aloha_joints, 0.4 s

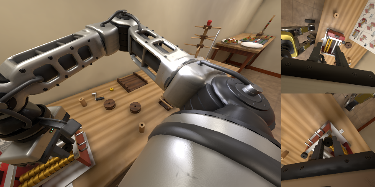R joints 105 19 -97 116 -78 82 52, 319 -12 1027, 0 0 -100, -70 71 0, 25. L joints 138 47 -98 98 -53 111 136, 359 215 1267, 0 0 -100, 98 -17 0, 37. Torso joints 445. Base. Head -52 42. Camera 91 -66 1325, 45 -59 -67, -79 -61 0
[2.407, 0.814, -1.712, 1.710, -0.921, 1.944, 2.377, 0.33, 1.836, 0.325, -1.693, 2.032, -1.364, 1.426, 0.900, 0.23, 0.445, 0.000, 0.000, 0.000, -0.915, 0.735]

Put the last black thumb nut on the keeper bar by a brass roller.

[2.407, 0.814, -1.712, 1.710, -0.920, 1.944, 2.377, 0.33, 1.789, 0.317, -1.742, 2.048, -1.436, 1.384, 0.924, 0.00, 0.445, 0.000, 0.000, 0.000, -0.913, 0.735]
